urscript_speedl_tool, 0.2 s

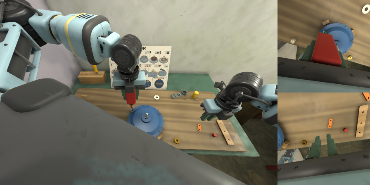R 309 424 200, -1 100 0, 100 1 3, 17. L -35 349 266, -1 100 0, 100 1 7, 42. Base. Camera 571, 0 77 64, 100 0 0

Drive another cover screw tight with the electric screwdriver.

speedl(in_tool([0.000, 0.000, 0.000, 0.00, 0.00, 0.00]), a=5) # right
rq_move(216) # right
speedl(in_tool([-0.129, 0.059, -0.108, 0.00, 0.00, 0.00]), a=5) # left
rq_move(181) # left
set_base([0.002, 0.002, 0.00])
